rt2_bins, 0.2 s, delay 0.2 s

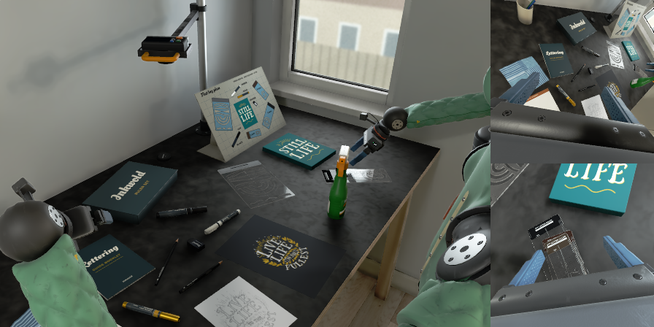R 518 -604 70, 59 16 -79, 27 -96 0, 104. L 772 466 346, 41 -67 -62, -68 -68 28, 110. Base. Camera 174 901 882, 41 -76 -50, -88 -48 1

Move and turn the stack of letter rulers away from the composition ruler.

0 112 130 125 127 129 146 14 128 128 128 128 128 128 0 128 128 128
